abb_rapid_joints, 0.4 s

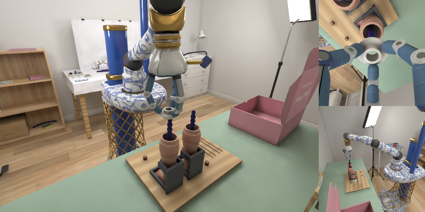R joints -6 56 -66 52 52 94 25, 618 -189 284, 3 2 -100, 41 -91 -1, 32, tips 0 -22 147, 23 11 147, -19 14 146. Torso joints 532. Base. Camera 930 -438 468, -74 53 -41, 58 82 0
MoveAbsJ [-5.5,56.3,-66.3,52.0,51.8,94.0,25.4], vmax, fine, tool0;
g_MoveTo 32.1;
Set_thumb [0.0,-22.3,146.8];
Set_index [23.5,11.0,147.4];
Set_middle [-19.4,14.0,146.5];
Set_torso [532.4];
Set_base [0.0,0.0,0.0];

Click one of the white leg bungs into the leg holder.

MoveAbsJ [-7.5,58.1,-66.6,56.3,53.2,90.3,23.8], vmax, fine, tool0;
g_MoveTo 17.3;
Set_thumb [0.0,-5.5,139.1];
Set_index [1.2,0.3,136.1];
Set_middle [-1.3,1.1,136.0];
Set_torso [531.4];
